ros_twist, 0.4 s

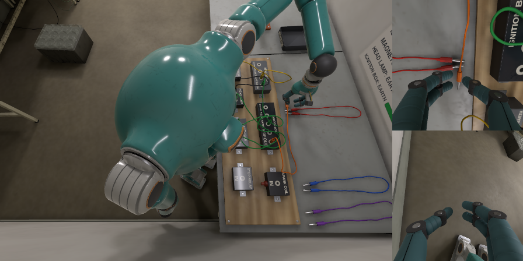R -128 -315 360, -67 7 -74, -38 82 43, 17, tips 0 -18 145, 12 16 146, -12 16 146. L 319 353 837, 1 0 -100, -90 -43 -1, 17, tips 0 17 146, 12 -17 146, -12 -16 146. Base. Camera 193 -199 1580, -22 29 -93, 86 50 -5

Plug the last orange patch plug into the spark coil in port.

right_twist: {linear: {x: 0.000, y: 0.000, z: 0.000}, angular: {x: 0.00, y: 0.00, z: 0.00}}
right_gripper: {position: 0.017}
right_thumb: {thumb_x: 0.000, thumb_y: 0.000, thumb_z: 0.000}
right_index: {index_x: 0.000, index_y: 0.000, index_z: 0.000}
right_middle: {middle_x: 0.000, middle_y: 0.000, middle_z: 0.000}
left_twist: {linear: {x: -0.018, y: 0.018, z: -0.054}, angular: {x: 0.01, y: 0.00, z: -0.05}}
left_gripper: {position: 0.003}
left_thumb: {thumb_x: 0.000, thumb_y: -0.010, thumb_z: -0.001}
left_index: {index_x: 0.000, index_y: 0.010, index_z: 0.000}
left_middle: {middle_x: 0.000, middle_y: 0.010, middle_z: 0.000}
cmd_vel: {linear: {x: 0.000, y: 0.000}, angular: {z: 0.000}}
